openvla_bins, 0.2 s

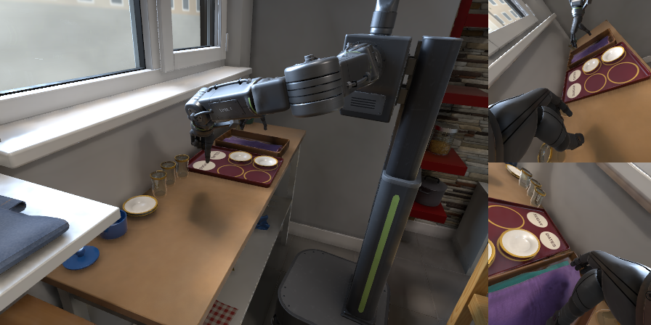R 43 -151 1292, -5 90 43, -100 -2 -8, 81, tips 12 -11 103, 18 92 103, 3 92 103, -11 92 101, -24 90 84. L -110 -20 877, -5 90 43, 18 43 -88, 21, tips 13 -16 105, 13 -63 106, 5 -37 63, -8 -34 55, -18 -33 50. Base. Camera 514, 5 -90 -43

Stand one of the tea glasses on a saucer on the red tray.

120 113 152 128 140 134 255 129 128 128 128 128 128 128 128 128 128 127 128 128 128 129 128 128 128 128 128 128 67 128 128 128 128 128 128 128 128 128 128 128 128 128 128 128 128 128 128
